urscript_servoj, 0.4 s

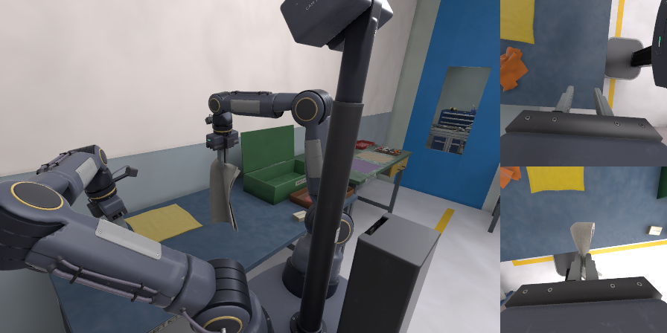R joints -57 28 -47 78 -6 84 13, 468 -135 1204, 6 -10 -99, -1 -99 10, 7. L joints 54 36 74 94 -40 79 -64, 454 239 1088, 0 -27 -96, -100 1 0, 38. Torso joints 570. Base. Camera -239 452 1523, 66 -68 -33, -70 -71 6
servoj([-0.9877, 0.4965, -0.8285, 1.3587, -0.0982, 1.4723, 0.2293]) # right
rq_move(240) # right
servoj([0.9420, 0.6313, 1.2992, 1.6433, -0.6919, 1.3844, -1.1126]) # left
rq_move(166) # left
set_torso([0.570])
set_base([0.000, 0.000, 0.0000])

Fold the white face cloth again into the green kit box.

servoj([-0.9061, 0.4309, -0.8585, 1.3480, -0.1727, 1.4733, 0.1130]) # right
rq_move(243) # right
servoj([0.9385, 0.6159, 1.3058, 1.6552, -0.6858, 1.3829, -1.0993]) # left
